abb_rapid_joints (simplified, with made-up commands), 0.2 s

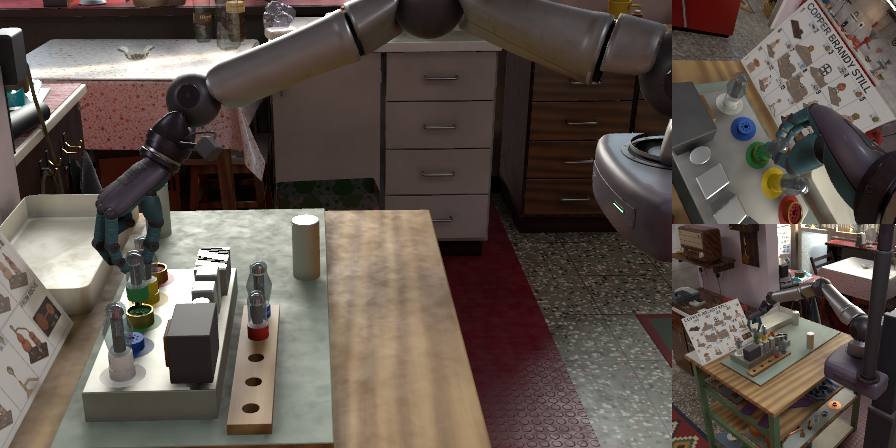R joints 22 78 41 43 -17 38 -42, 793 -21 162, 0 0 -100, 84 54 0, 19, tips 15 29 124, 24 64 126, 5 63 125, -10 43 56, -22 42 51. Torso joints 805. Base. Camera 510 1150 703, 0 -92 -39, -100 0 -1
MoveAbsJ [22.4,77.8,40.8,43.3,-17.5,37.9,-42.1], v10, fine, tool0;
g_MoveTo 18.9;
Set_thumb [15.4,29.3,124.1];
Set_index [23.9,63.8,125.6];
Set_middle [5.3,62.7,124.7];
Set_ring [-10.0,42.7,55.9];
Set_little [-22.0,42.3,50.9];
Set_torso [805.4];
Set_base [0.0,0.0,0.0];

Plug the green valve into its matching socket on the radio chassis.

MoveAbsJ [22.3,78.6,40.8,42.3,-17.2,38.2,-41.9], v20, fine, tool0;
g_MoveTo 4.2;
Set_thumb [19.5,61.2,111.1];
Set_index [21.5,45.9,119.5];
Set_middle [5.2,48.9,118.6];
Set_ring [-10.4,42.2,56.4];
Set_little [-21.6,42.3,50.7];
Set_base [0.0,-0.1,0.0];
